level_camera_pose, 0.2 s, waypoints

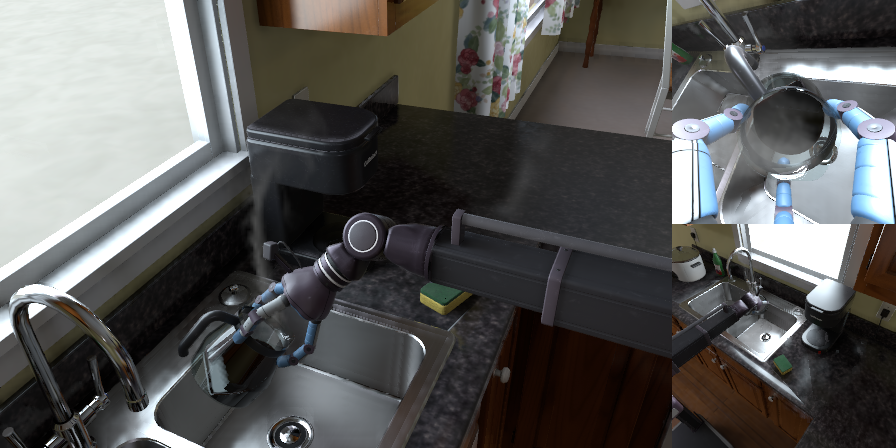R -160 663 702, -75 65 -11, 45 62 65, 92, tips 0 -50 146, 50 28 147, -47 27 147. Camera 1705, -3 55 84, 100 6 0
R460666426425565489545562565092t500500500i500500500m500500500

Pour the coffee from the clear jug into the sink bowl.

R460673425425565489545562565077t500531492i454471484m545477484
